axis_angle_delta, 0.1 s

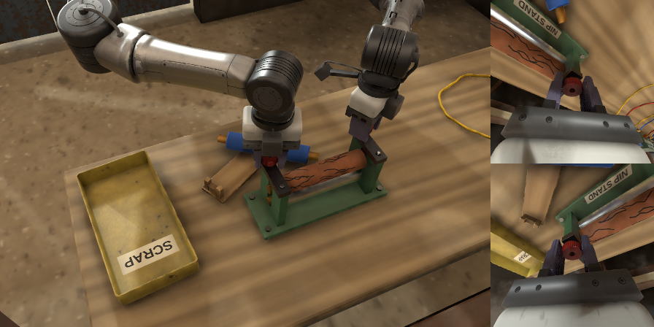R 642 -91 144, 0 0 -100, 40 92 0, 31. L 642 109 145, 0 0 -100, -47 88 0, 31. Base. Camera 1078 -319 738, -58 24 -78, 38 93 0

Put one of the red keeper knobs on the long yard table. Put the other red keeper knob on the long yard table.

right position: 0.1 0.0 0.1; rotation: 0.00 0.00 1.00 28.1; gripper: 0.0
left position: 0.0 0.0 0.0; rotation: 0.00 0.00 1.00 27.7; gripper: 0.0
base: 0.0 0.0 0.0
